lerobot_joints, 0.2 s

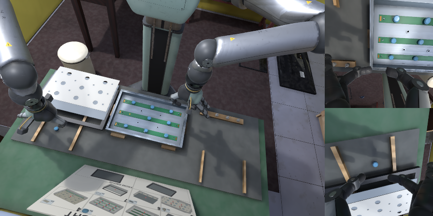R joints 104 32 -128 83 -67 10 -126, 589 -304 911, -1 -14 -99, -8 -99 14, 49, tips 0 -40 139, 23 103 129, 0 26 131, -23 99 132. L joints 106 44 -117 130 -70 -2 -98, 398 196 941, 1 0 -100, -2 -100 0, 28, tips 0 24 129, 23 -102 129, 0 -22 131, -23 -101 131. Torso joints 771. Base. Camera 792 114 1608, -48 -1 -88, -21 97 11
{"right_j1.pos": 103.7, "right_j2.pos": 32.0, "right_j3.pos": -128.1, "right_j4.pos": 83.1, "right_j5.pos": -67.5, "right_j6.pos": 10.1, "right_j7.pos": -125.7, "right_grip.pos": 38, "right_thumb_x.pos": 0.0, "right_thumb_y.pos": -40.0, "right_thumb_z.pos": 139.1, "right_index_x.pos": 23.0, "right_index_y.pos": 102.7, "right_index_z.pos": 128.8, "right_middle_x.pos": 0.0, "right_middle_y.pos": 26.2, "right_middle_z.pos": 130.8, "right_ring_x.pos": -23.0, "right_ring_y.pos": 98.9, "right_ring_z.pos": 132.5, "left_j1.pos": 105.9, "left_j2.pos": 43.5, "left_j3.pos": -117.5, "left_j4.pos": 129.9, "left_j5.pos": -70.1, "left_j6.pos": -2.0, "left_j7.pos": -97.8, "left_grip.pos": 22, "left_thumb_x.pos": 0.0, "left_thumb_y.pos": 23.7, "left_thumb_z.pos": 129.1, "left_index_x.pos": 23.0, "left_index_y.pos": -102.2, "left_index_z.pos": 129.3, "left_middle_x.pos": 0.0, "left_middle_y.pos": -22.1, "left_middle_z.pos": 131.2, "left_ring_x.pos": -23.0, "left_ring_y.pos": -100.7, "left_ring_z.pos": 130.9, "t1.pos": 771.0, "forward.pos": 0.0, "left.pos": 0.0, "turn_left.pos": 0.0}

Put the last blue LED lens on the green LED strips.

{"right_j1.pos": 102.7, "right_j2.pos": 30.7, "right_j3.pos": -128.9, "right_j4.pos": 81.2, "right_j5.pos": -66.3, "right_j6.pos": 9.9, "right_j7.pos": -130.3, "right_grip.pos": 30, "right_thumb_x.pos": 0.0, "right_thumb_y.pos": -31.0, "right_thumb_z.pos": 129.1, "right_index_x.pos": 23.0, "right_index_y.pos": 103.0, "right_index_z.pos": 128.6, "right_middle_x.pos": 0.0, "right_middle_y.pos": 22.2, "right_middle_z.pos": 130.9, "right_ring_x.pos": -23.0, "right_ring_y.pos": 103.0, "right_ring_z.pos": 128.6, "left_j1.pos": 107.7, "left_j2.pos": 52.3, "left_j3.pos": -119.5, "left_j4.pos": 130.5, "left_j5.pos": -71.6, "left_j6.pos": -2.1, "left_j7.pos": -106.1, "left_grip.pos": 23, "left_thumb_x.pos": 0.0, "left_thumb_y.pos": 23.8, "left_thumb_z.pos": 129.0, "left_index_x.pos": 23.0, "left_index_y.pos": -102.2, "left_index_z.pos": 129.2, "left_middle_x.pos": 0.0, "left_middle_y.pos": -22.2, "left_middle_z.pos": 131.1, "left_ring_x.pos": -23.0, "left_ring_y.pos": -103.6, "left_ring_z.pos": 128.0, "t1.pos": 770.8, "forward.pos": 0.1, "left.pos": 0.0, "turn_left.pos": 0.0}
